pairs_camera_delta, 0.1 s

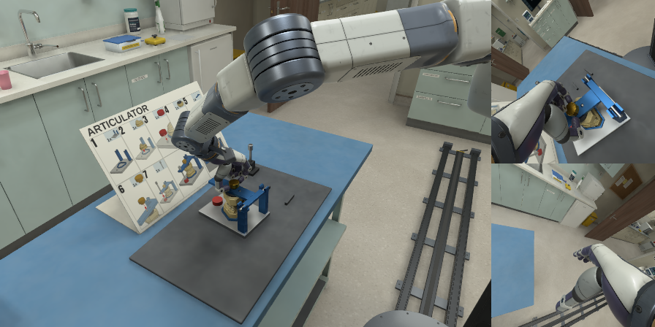R 387 -536 1003, 0 84 54, -38 -50 78, 96, tips 15 -12 123, 21 106 124, 4 106 125, -13 107 122, -28 104 102. L -33 63 885, 1 85 53, -70 38 -60, 19, tips 17 -23 107, 17 -71 107, 6 -43 71, -10 -40 62, -22 -40 56. Base. Camera 630, 0 -84 -54

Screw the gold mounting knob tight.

R: position x=+0 y=+0 z=+0 | L: position x=-1 y=-1 z=-1 rotation rx=+0.4 ry=-24.3 rz=-15.0 grip=+1 thumb thumb_x=+0 thumb_y=+0 thumb_z=+0 index index_x=+0 index_y=+0 index_z=+0 middle middle_x=+0 middle_y=+0 middle_z=+2 ring ring_x=+0 ring_y=-1 ring_z=+2 little little_x=+1 little_y=+1 little_z=+2 | base forward=+0 left=+0 turn_left=+0.0
